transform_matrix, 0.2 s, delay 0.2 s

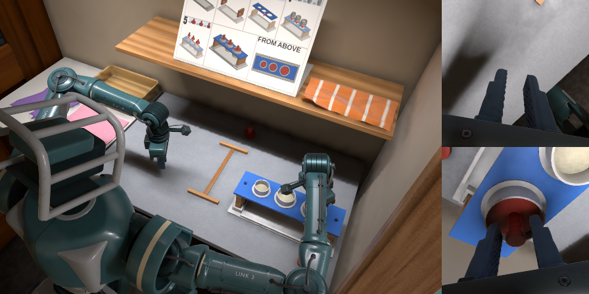R 429 -497 147, 19 -17 -97, 64 77 -1, 32. L 361 2 135, 0 0 -100, -90 -43 0, 20. Base. Camera -222 -481 1012, 62 29 -73, 45 -89 3
right matrix: -0.745 0.640 0.188 0.429 0.618 0.768 -0.167 -0.497 -0.251 -0.008 -0.968 0.147; gripper: 0.032
left matrix: 0.433 -0.901 -0.004 0.361 -0.901 -0.433 0.001 0.002 -0.003 0.004 -1.000 0.135; gripper: 0.020
base: 0.000 0.000 0.000

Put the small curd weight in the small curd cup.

right matrix: -0.746 0.640 0.183 0.428 0.619 0.768 -0.162 -0.497 -0.244 -0.008 -0.970 0.162
left matrix: 0.433 -0.901 -0.004 0.361 -0.901 -0.433 0.001 0.001 -0.003 0.004 -1.000 0.135
